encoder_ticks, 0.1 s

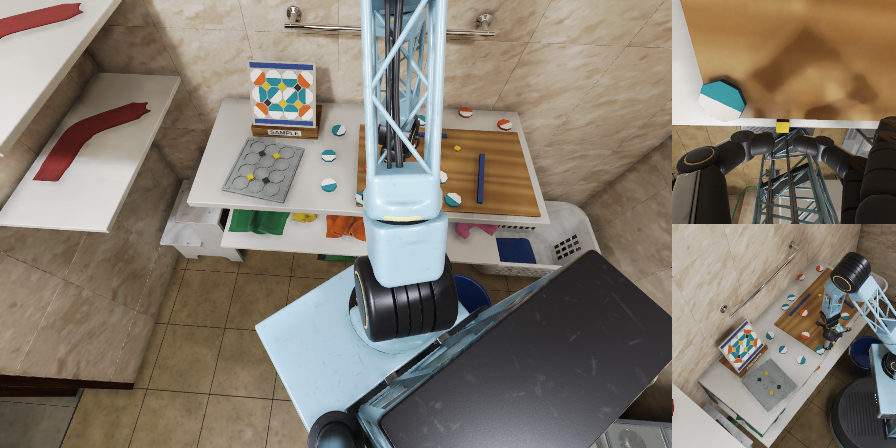R joints 24 34 -17 140 22 17 67, 336 -246 32, -15 5 -99, -60 -80 5, 20, tips 0 -23 158, 30 122 159, 0 20 160, -30 125 157. Torso joints 540. Camera -5 167 854, 40 -26 -88, -55 -84 0
2316,2434,1853,3639,2299,2239,2809,20,0,-23,158,30,122,159,0,20,160,-30,125,157,540

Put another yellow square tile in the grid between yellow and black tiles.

2323,2434,1858,3640,2303,2235,2806,20,0,-23,158,30,125,156,0,21,160,-30,124,157,540
